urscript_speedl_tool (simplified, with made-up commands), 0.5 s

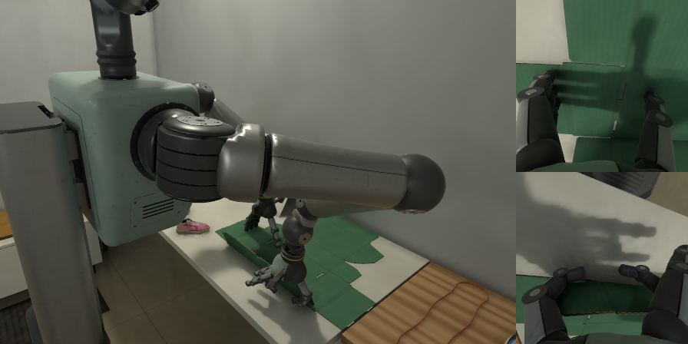R 86 677 750, -9 99 10, -86 -13 50, 45, tips 0 -32 129, 23 101 130, 0 30 130, -23 101 130. L 37 685 1079, 0 100 0, 63 1 -77, 126, tips 0 75 145, 23 -74 147, 0 -74 147, -23 -74 147. Base. Camera 702, 1 38 93, 100 -2 0

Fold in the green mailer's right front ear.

right: speedl(in_tool([-0.076, -0.018, -0.037, 0.01, 0.00, -1.07]), a=5)
right: rq_move(165)
right: set_thumb([0.000, 0.000, 0.000])
right: set_index([0.000, 0.000, 0.000])
right: set_middle([0.000, 0.000, 0.000])
right: set_ring([0.000, 0.000, 0.000])
left: speedl(in_tool([0.000, 0.000, 0.000, 0.00, 0.00, 0.00]), a=5)
left: rq_move(19)
left: set_thumb([0.000, 0.000, 0.000])
left: set_index([0.000, 0.000, 0.000])
left: set_middle([0.000, 0.000, 0.000])
left: set_ring([0.000, 0.000, 0.000])
set_base([0.000, 0.000, 0.000])
